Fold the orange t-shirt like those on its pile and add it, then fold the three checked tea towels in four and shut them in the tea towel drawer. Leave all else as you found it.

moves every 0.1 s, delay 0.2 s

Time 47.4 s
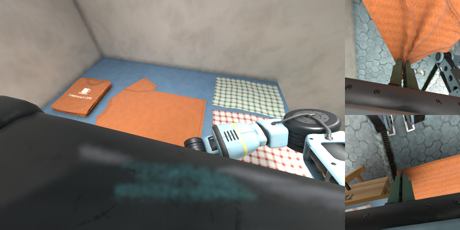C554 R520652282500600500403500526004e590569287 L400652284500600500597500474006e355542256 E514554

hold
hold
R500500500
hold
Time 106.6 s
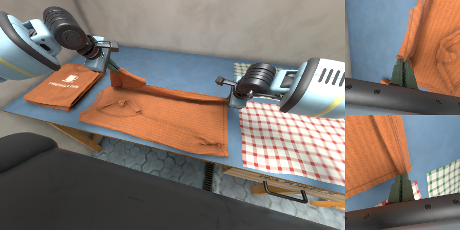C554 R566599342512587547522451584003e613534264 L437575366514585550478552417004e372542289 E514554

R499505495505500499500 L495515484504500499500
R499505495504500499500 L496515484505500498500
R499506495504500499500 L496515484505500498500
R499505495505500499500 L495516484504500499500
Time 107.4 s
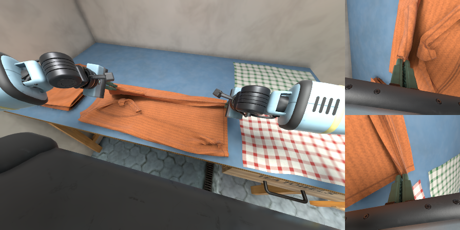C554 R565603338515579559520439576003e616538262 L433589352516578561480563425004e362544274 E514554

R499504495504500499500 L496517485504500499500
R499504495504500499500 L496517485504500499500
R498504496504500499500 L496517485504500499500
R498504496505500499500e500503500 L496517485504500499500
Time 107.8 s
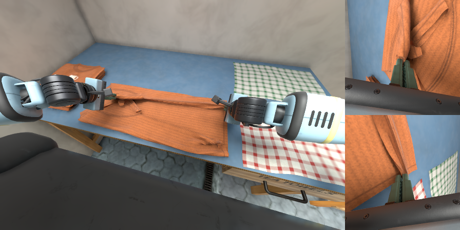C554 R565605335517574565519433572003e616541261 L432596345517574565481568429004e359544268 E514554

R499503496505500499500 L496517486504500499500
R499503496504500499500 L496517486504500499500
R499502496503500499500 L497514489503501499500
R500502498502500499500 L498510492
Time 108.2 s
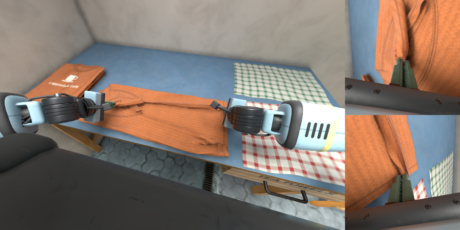C554 R564607334518569570518428567003e617542261 L430603339518569570482572433004e357543263 E514554

L499505496501500500500
hold
R500500499
L500500500
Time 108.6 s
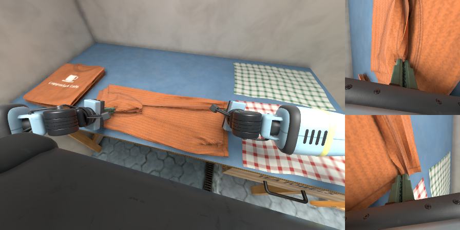C554 R564607333519567572517426565003e617544260 L429607335519567572483574435004e356543261 E514554

R500500500
hold
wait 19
R500500498
R499500497
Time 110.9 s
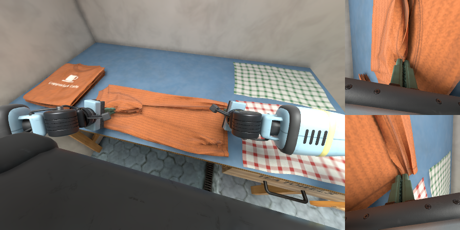C554 R564607332519567572517426565003e617544260 L429607335519567572483574435004e356543261 E514554

R499500495 L500500499
R498500494 L499500499
R498500493 L499500499
R498500493 L500500499
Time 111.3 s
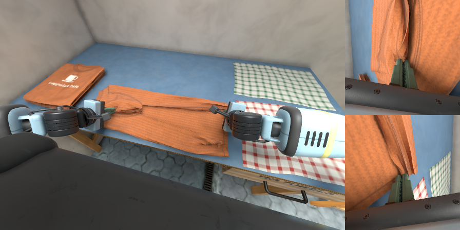C554 R563607331519567572517426565003e617544260 L429607335519567572483574435004e356543261 E514554

R499500495 L500500499
R500500497
R500500498
hold
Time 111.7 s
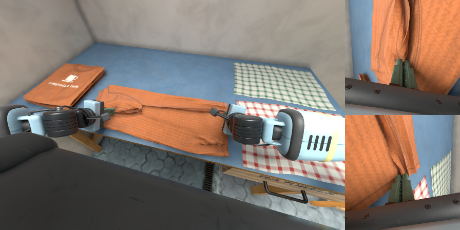C554 R563607328519567572517426565003e618544260 L429607334519567572483574435004e356542261 E514554

hold
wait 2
R499498499500500500514 L500498498500500500513
R499496497500500500523 L499496496500500500522
R498494494 L498494494
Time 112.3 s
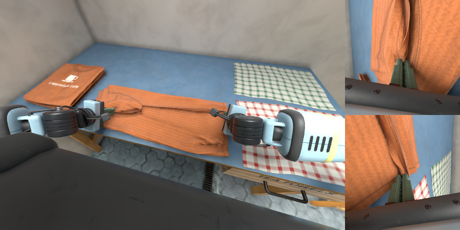C554 R563607328519567572517426565003e618544259 L429607334519567572483574435004e356542261 E514554

R498494492 L497495491
R498494491 L497495490
R498495490 L498495490
R498494490 L498496493
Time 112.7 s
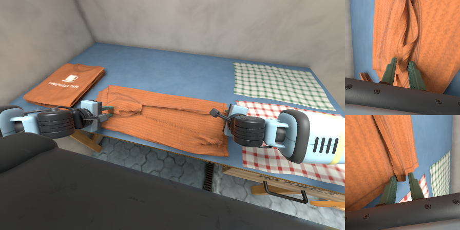C554 R562605326519567572517426565026e618543259 L428605332519567572483574435026e355541258 E514554

R498494491 L499498496
R498497495 L499499498
R499499498
hold
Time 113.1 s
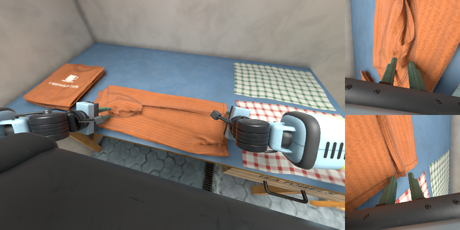C554 R561603322519567572517426565026e619543258 L427603329519567572483574435026e354539256 E514554

hold
R501496498498502502513 L501496503497501501514
R501492495495504504512e503489498 L502491506494502503512
R501488492493506507500 L503485509491503506500
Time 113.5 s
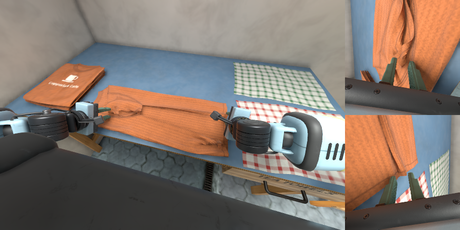C554 R561602321519567571517426565026e619543258 L427603329519567571482574435026e354538255 E514554

R500486490491507509500 L505482510489504507496
R500485489490508509500 L507482510488505507500
R500487489490508509497 L508484510488506507500
R499490489490508509500 L508488510488506507500
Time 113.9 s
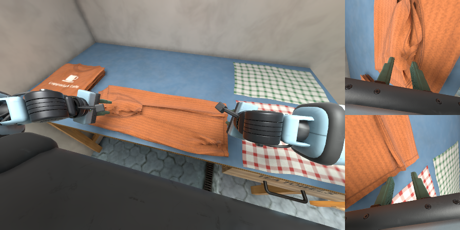C554 R561597317517577562531436570038e621538256 L429597332516578560473562427036e355539259 E514554

R498493489490509509500 L510492510489506507500
R498496489492511508500 L513494511493509507500e515506529
R498498489494513507500 L517495513498512507500e514504526
R497499489495513506500 L521496513500513507500
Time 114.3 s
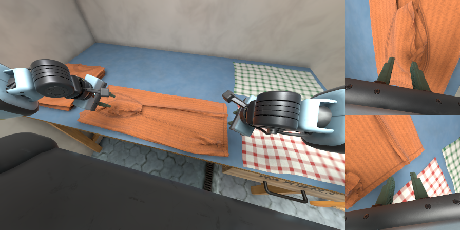C554 R561593312513587548548452573035e622535255 L433592337513588545460546421036e360543270 E514554

R497500489495513506503 L525497512500513506500
R496499489496514506500 L530496513500513506500
R496499488495514506500e497499503 L534497512499513506503
R495499489495514506500e499497502 L538497511499513506500
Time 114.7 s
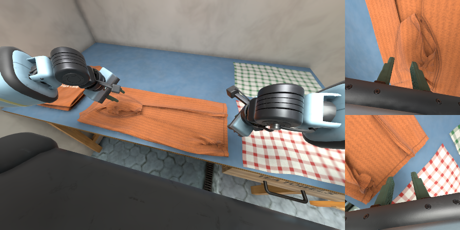C554 R559593308513591539566462565038e622535255 L443590342513590542441541430036e367546282 E514554

R496499489495514506500 L540497510500513506500
R496499488495514506500 L542498510500513506500
R495500488495513506503 L543498509500513506500
R495500489496513506500 L544498508500513506500
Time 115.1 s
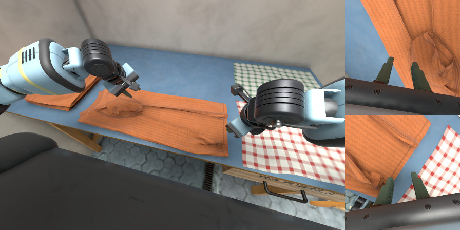C554 R557593303512595530581473551038e621535256 L459589347512591539425534443039e380548296 E514554

R495500489495514506500 L545498506500513507503
R495500490495514506500 L545499505500513507500e544495523
R495500491495514506500 L545499504500513506500e542494519
R495500491495513506500 L543499502499513505500e541495515
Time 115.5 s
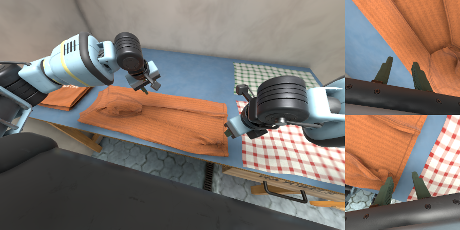C554 R555592298509597521592484535041e621537256 L478589350510593536412525459042e397549308 E514554

R495499491496513506500 L542499500500513506500
R495501492497512504500 L541501499501512505500
R496503492497510502500 L541503498502511504500
R495504493497509501500 L542504498503510503500
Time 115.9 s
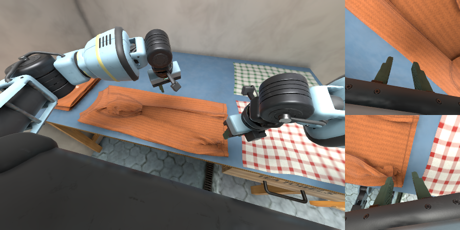C554 R553592294504599514598494516041e621538256 L497589351509594533404517477042e416547315 E514554

R495505493497509501500 L543505498503510503500
R496506493497508502500 L544508497502510503500
R496507494497508502500 L545510496502510503500
R495509494497509501500 L546512495503510503500
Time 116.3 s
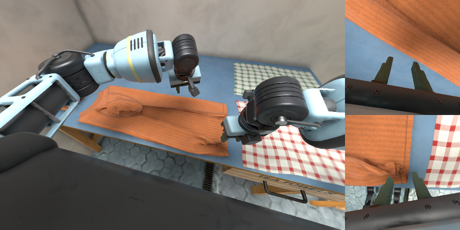C554 R551594291503600509600496503041e620539257 L515591350509593535401512492042e433547317 E514554

R495510494497509501500 L547513494503510503500
R495511495498509501500e498503502 L547513493503510503500e546501491
R495511495498509501500 L549514492503510503500e547500487
R494511495498509502500 L549515492503510504500e549503482
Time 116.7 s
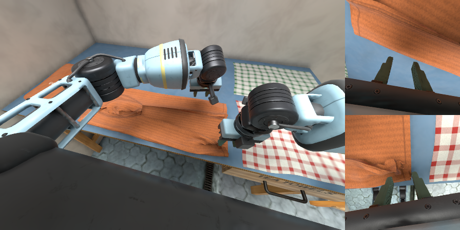C554 R549598288502600505599498490041e619542258 L535596348510593537401507508042e452548315 E514554

R495512496497508502500 L547515491503509503500e548504479
R496510497498507501500 L538512492502507502500
R497507498499505501500 L527508494502505501500
L513505497501503501500
